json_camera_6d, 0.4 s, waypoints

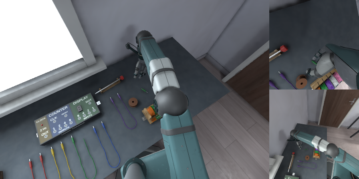R 21 -78 757, -37 86 34, 57 -8 82, 24, tips 15 20 124, 16 73 126, 6 44 74. Base. Head 72 63. Camera 735, 0 -45 -89
{"arm": {"position": [0.021, -0.078, 0.757], "rotation": [-0.734, -0.500, 0.458, 0.566, -0.079, 0.821], "gripper": 0.024, "thumb": [0.015, 0.020, 0.124], "index": [0.016, 0.073, 0.126], "middle": [0.006, 0.044, 0.074]}, "base": [0.000, 0.000, 0.000], "head": [1.250, 1.101]}

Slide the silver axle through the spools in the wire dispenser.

{"arm": {"position": [-0.022, -0.095, 0.777], "rotation": [-0.964, -0.227, 0.139, 0.220, -0.387, 0.896], "gripper": 0.024, "thumb": [0.015, 0.020, 0.124], "index": [0.016, 0.074, 0.126], "middle": [0.006, 0.043, 0.074]}, "base": [0.000, 0.000, 0.001], "head": [1.249, 1.101]}
